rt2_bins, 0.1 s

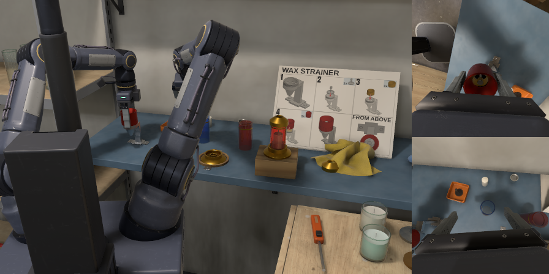R 552 -267 178, 52 -7 -85, -14 -99 0, 110. L 529 -30 114, 0 0 -100, 100 -8 0, 68. Base. Camera -870 -295 681, 91 -1 -42, -2 -100 -3

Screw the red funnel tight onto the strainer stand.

0 128 128 128 128 128 128 1 128 128 128 128 128 170 98 128 128 128
